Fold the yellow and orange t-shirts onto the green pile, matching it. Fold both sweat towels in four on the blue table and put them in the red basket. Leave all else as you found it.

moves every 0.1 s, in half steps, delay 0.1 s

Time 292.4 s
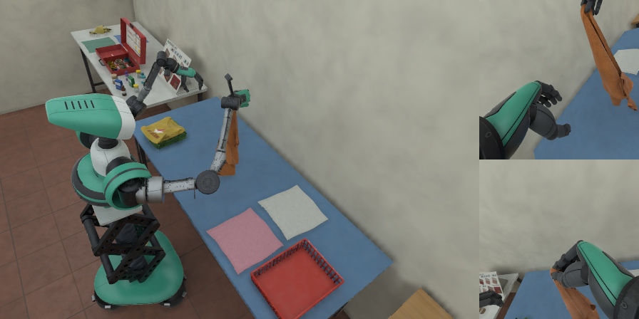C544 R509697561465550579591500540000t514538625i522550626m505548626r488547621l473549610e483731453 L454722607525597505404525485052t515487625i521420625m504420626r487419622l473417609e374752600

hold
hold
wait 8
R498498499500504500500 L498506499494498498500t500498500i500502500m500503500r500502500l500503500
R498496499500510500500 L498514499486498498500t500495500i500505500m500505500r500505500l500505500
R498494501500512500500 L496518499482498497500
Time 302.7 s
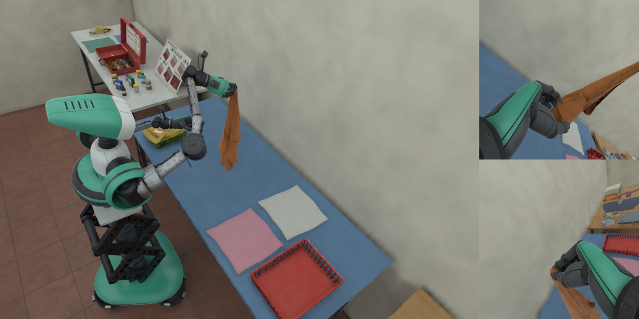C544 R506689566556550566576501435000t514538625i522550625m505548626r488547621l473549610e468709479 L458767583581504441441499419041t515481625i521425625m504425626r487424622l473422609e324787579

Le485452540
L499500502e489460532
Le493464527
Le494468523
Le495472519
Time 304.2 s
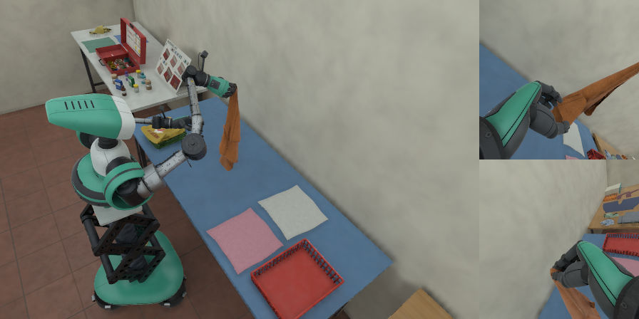C544 R506689566556550566576501435000t514538625i522550625m505548626r488547621l473549610e468709479 L458767583581504441441499419041t515481625i521425625m504425626r487424622l473422609e321768593

Lt500499500i500501500m500502500r500501500l500502500e500484508
L500498492501494498500t500495500i500505500m500505500r500505500l500505500
L502498478501486498500e504518493
L504496468500482500500t500494499i500502499m500502499e507528487
L505494464500480500500t500499500i500501500m500501500e514534485
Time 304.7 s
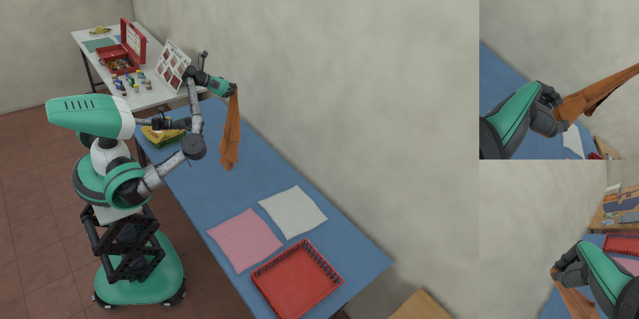C544 R505689566556550566576501435000t514538625i521550625m505548626r488547621l473549610e468709479 L458767580585504448448500415032t515476624i521429625m504429625r487429622l473427609e321769592

L508496463500478500500t500495499i500503500m500502500e518546480
L508498463501478498500t501488497i500507499m500504499e525552476
L510496463501478498500t500501500i500500501m499500500
L512496464501476498500m500499500
L514496462501474498500i500497501
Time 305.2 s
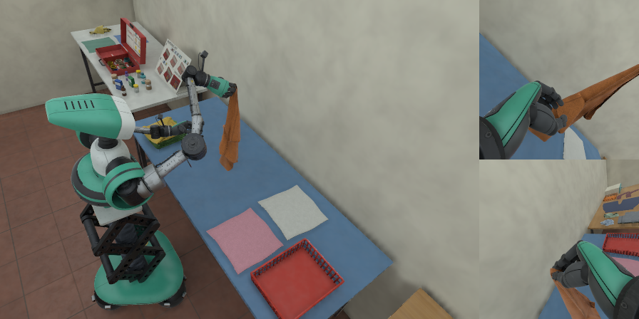C544 R505689566556550566576501435000t514538625i521550625m505548626r488547621l473549610e468709479 L461766572593503463463500407024t515471623i521432625m504431625r487429622l473427609e328782585

L517496461500474500500
L520496462500472500500
L523496461501472498500e570558440
L525496461501472498500e573552436
L524494463499470498500e576544433
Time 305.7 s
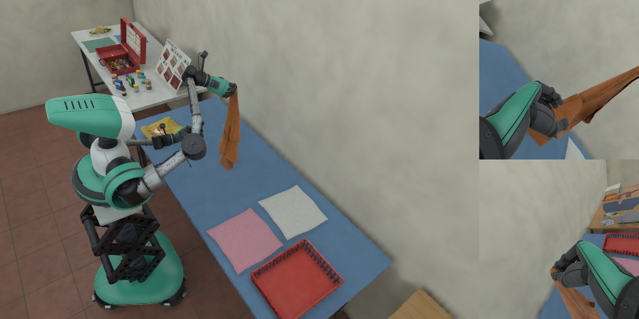C544 R505689566556550566576501435000t514538625i522550625m505548626r488547621l473549610e468709479 L466765563599502487487501401030t515476624i521431626m504431625r487429622l473427609e344798571

L528496464499470498500
L530496465501472498500
L531496467500472500500
L531494469500472500500
L532494471501474498500
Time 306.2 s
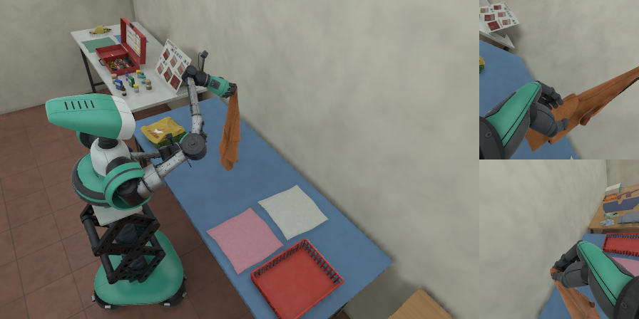C544 R505689566556550566576501435000t514538625i522550625m505548626r488547621l473549610e468709479 L474764555599501515515500401030t515476624i521430626m504431625r487429622l473427609e363805553

L534496474501474498500
L533496478500476500500e565488457
L533496478500476500500e566482470
L532496482501478498500e566474484
L532496482501480498500e565470490
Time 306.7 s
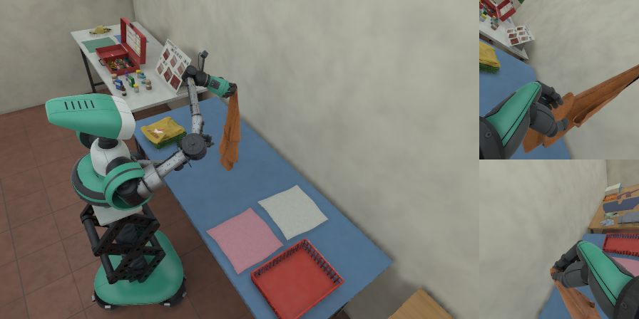C544 R505689566556550566576501435000t514538625i521550625m505548626r488547621l473549610e468709479 L482763550594500534534501406030t515476624i521430626m504431625r487429622l473427609e380801544

L531494483500480500500e564464494
L531496485500480500500e564462492
L523496490500486500500e545472495
hold
hold
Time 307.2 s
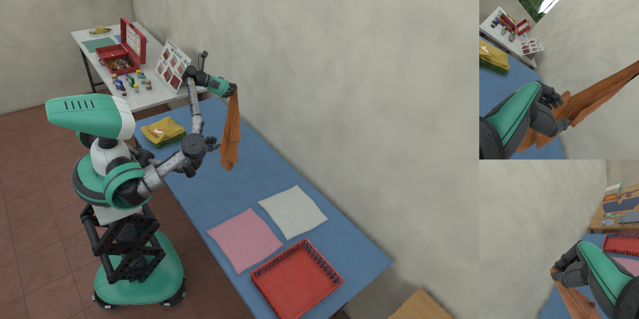C544 R506689566556550566576501435000t514538625i522550625m505548626r488547621l473549610e468709479 L488762547587499549549500413030t515476624i521431626m504431625r487429622l473427609e393794542

hold
hold
hold
hold
hold
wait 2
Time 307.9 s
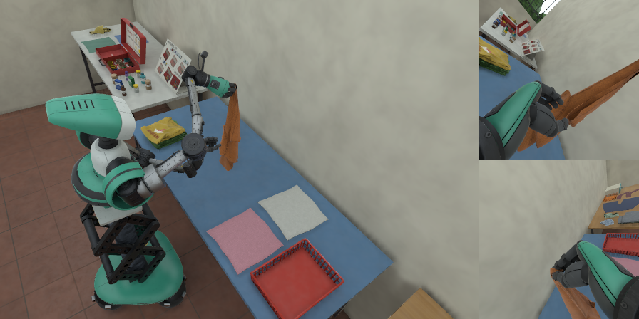C544 R506689566556550566576501435000t514538625i522550625m505549626r488547621l473549610e468709479 L488762548588500548548500412030t515476624i521431626m504431625r487429622l473427609e392794542

hold
hold
hold
hold
hold
hold
hold
hold
hold
hold
hold
hold
Rm500487492
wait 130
L507500504t500502500i500498499m500498500r500499500l500499500e507494506
L514500510t500503500i500497499m500497500r500498500l500498500e513488514
L519500515i500497500e516484517
L520498518e516484517
L522498518e518480519
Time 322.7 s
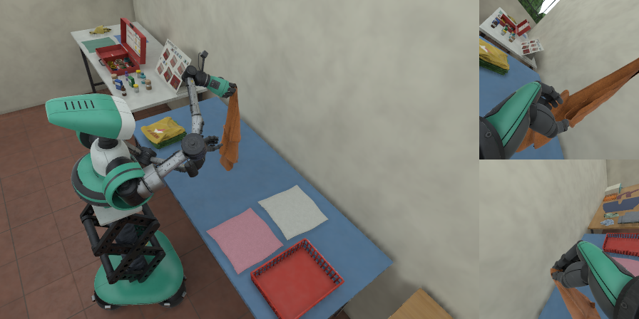C544 R506689566556550566576501435000t513538625i521550625m504549626r488547621l473549610e468709479 L491762550588499548548500412036t515478624i521427625m504428625r487428622l473425609e395791545

L524498519e521476524
L524500519498500499500e522472526
L525500521e522472526
L525498521e522470526
L524498519499500502500e521470524
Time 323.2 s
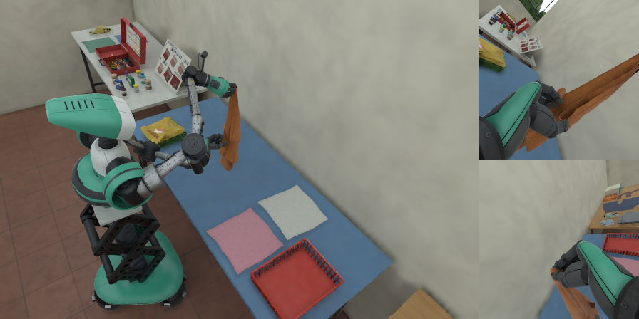C544 R506689566556550566576501435000t513538625i521550625m504549626r488547621l473549610e468709479 L498762555587499548548500413036t515478624i521427625m504428625r487427622l473425609e400785552

L523500516e516474517
L520500518e513480512
L519500515e512482509
L517500515e510484509
L510498509e507488506
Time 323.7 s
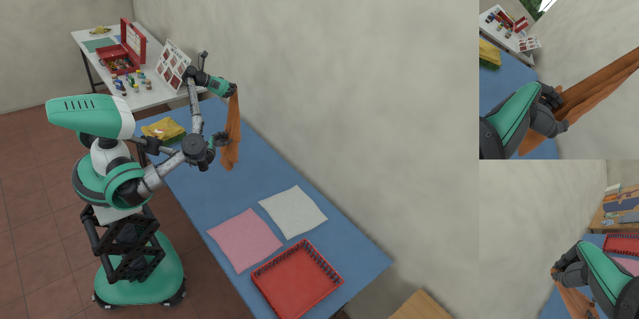C544 R506689566556550566576501435000t513538625i521550625m504549626r488547621l473549610e468709479 L503762559587500549549500413036t515478624i521427625m504428625r487427622l473425609e404779555

hold
hold
hold
hold
hold
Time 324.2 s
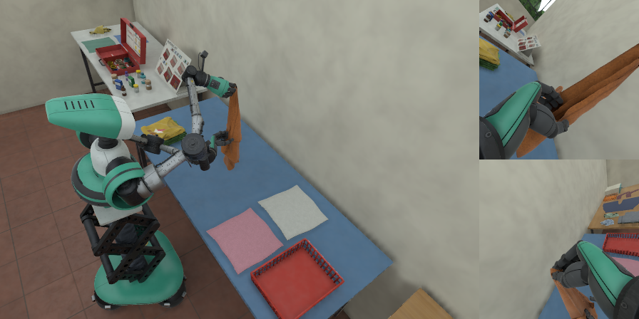C544 R505689566556550566576501435000t513538625i521550625m504549626r488547621l473549610e468709479 L504762560587500548548500413036t515478624i521427625m504428625r487427622l473425609e404778556

hold
hold
hold
hold
hold
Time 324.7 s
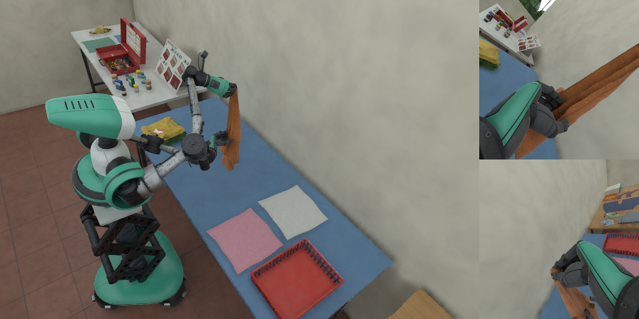C544 R506689566556550566576501435000t513538625i521550625m504549626r488547621l473549610e468709479 L504762560587500548548500413036t515478624i521427625m504428625r487427622l473425609e404778556

hold
hold
hold
hold
hold
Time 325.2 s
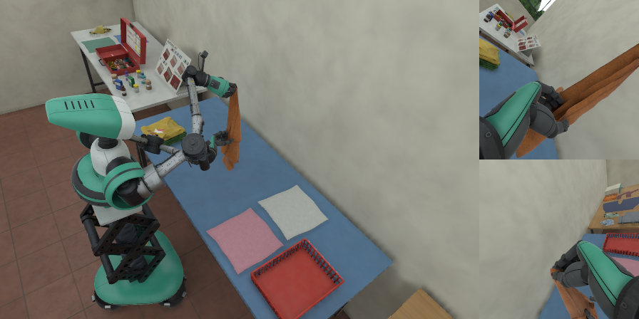C544 R506689566556550566576501435000t513538625i521550625m504549626r488547621l473549610e468709479 L504762560587500548548500413036t515478624i521427625m504428625r487427622l473425609e404778556

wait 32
Lt500496500i500504500m500503500r500504500l500504500
Lt500495500i500505500m500504500r500505500l500505500
Li500506500m500504500r500505500l500505500
Lt500496500i500506500m500504500r500505500l500505500
Li500506500m500504500r500505500l500505500
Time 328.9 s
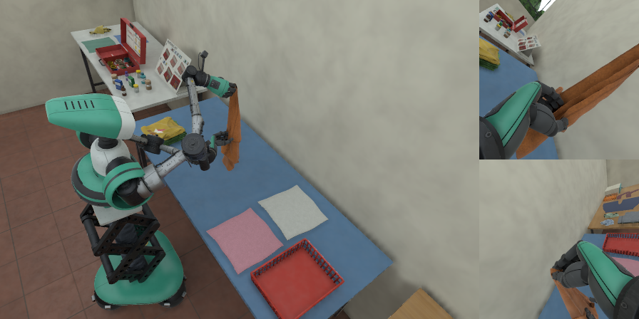C544 R506689566556550566576501435000t513538625i521550625m504549626r488547621l473549610e468709479 L504762560587500548548500413026t515474624i521433626m504432625r487433622l473431609e404778556

Lt500497500i500506500m500504500r500505500l500505500
Lt500497500i500506500m500504500r500505500l500505500
Lt500496500i500506500m500504500r500505500l500504500
Li500506499m500505500r500505500l500504500
Lt500496500i500506499m500505500r500505500l500504500
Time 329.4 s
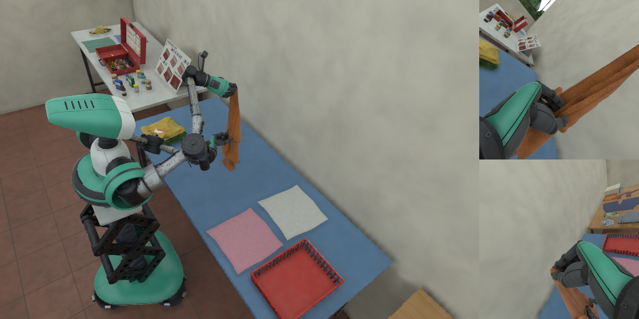C544 R506689566556550566576501435000t513538625i521550625m504549626r488547621l473549610e468709479 L504762560587500548548500413012t515468624i521444625m504439625r487442622l473439609e404778556

Lt500496500i500505500m500505500r500506500l500504500
Lt500496500i500504500m500505500r500506500l500505500
Lt500496500i500505500m500505500r500506500l500505500
Lt500496500i500505499m500505500r500506500l500505500
Lt500495500m500505500l500505500
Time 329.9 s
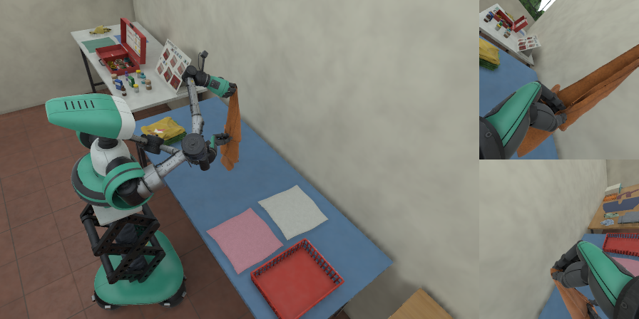C544 R506689566556550566576501435000t513538625i521550625m504549626r488547621l473549610e468709479 L504762560587500548548500413001t515464625i522450626m504447625r487451622l473446609e404778556

Lt500494500m500505500l500505500
Lt500494499i499503499
Lt502479493i498511496m500506497
Lt504465483i497520491m501510494
Lt506457476i497525487m501512493
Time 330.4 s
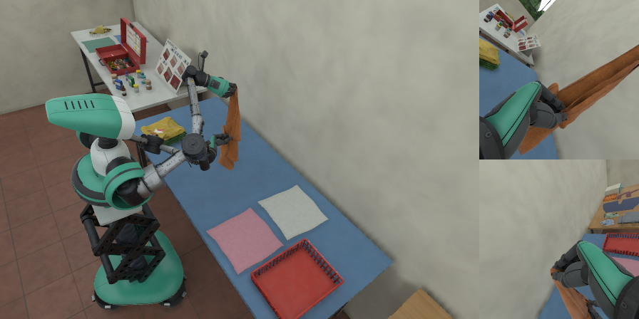C544 R506689566556550566576501435000t513538625i521550625m504549626r488547621l473549610e468709479 L504762560587500548548500413000t515463626i521449626m504450626r487453622l473451609e404778556

hold
hold
hold
hold
hold
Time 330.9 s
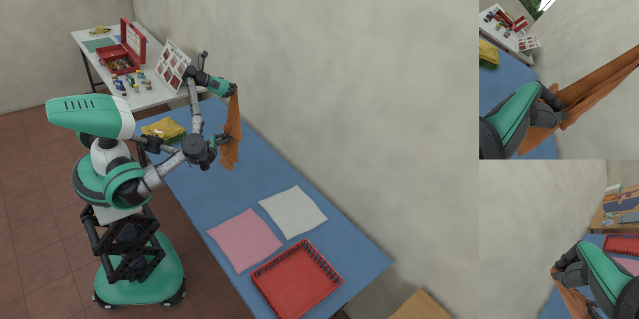C544 R506689566556550566576501435000t513538625i521550625m504549626r488547621l473549610e468709479 L504762560587500548548500413000t516461625i522449626m508450626r487453622l473451609e404778556

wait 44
R503498495495498497500 L496496509503502505500
R507496489491494494500 L489492518508504510500
R510494486489492493500 L486490523509506513500
R510496486489492493500 L486490521509506513500
R510496486489494493500 L486488521511506513500
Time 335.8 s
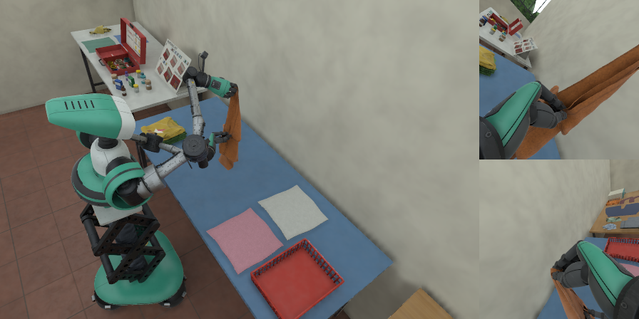C544 R507689564556552565578494438000t513538625i522550625m504549626r488547621l473549610e470709476 L502761563589504546545507411000t516461625i522449626m508450626r487453622l473451609e401779561

R510498486489494493500 L486486523511506513500
R508498486487492493500 L483484525511506513500
R510498484487490493500 L483484525512506516500
R510498484486490492500 L483482525512506516500
R510500484486490490500 L485482527512506518500
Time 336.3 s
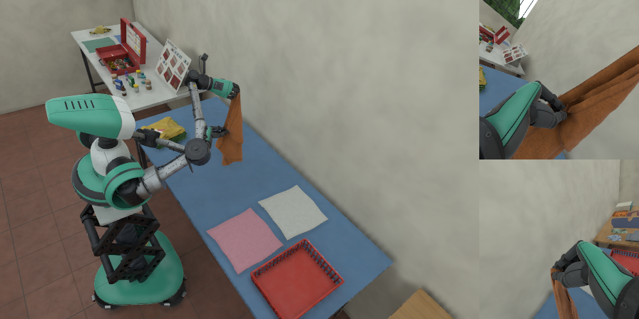C544 R510688560555555563582483445000t513538625i522550626m504549626r488547621l473549610e473710470 L498758569590511542539522410000t516461625i522449626m508450626r487453622l473451609e395778571

R510500484486490490500 L484480529514508518500e476484545
R510502484486490490500 L482478528514508518500
R511502482484490490500 L482476530514508518500
R511504482482488489500 L482472530515508521500
R511504482482488489500 L482470530515510521500
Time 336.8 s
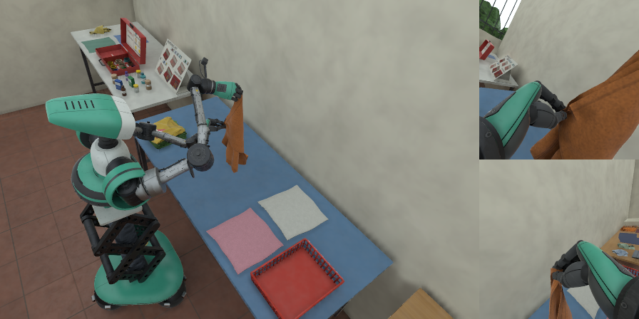C544 R513689555554559560584467457000t513538625i522550626m504549626r488547621l473549610e476711463 L494752577590523537527540412000t516461625i522449626m508450626r487453622l473451609e389774581

R511506482482488489500e510498463 L482470530515510523500
R510508484482488489500e509500465 L484470531517510523500
R510508484482486489500 L484466531517510523500
R510510484482486489500 L482466530517510523500
R510510484482486489500 L482464530517510523500e467462537
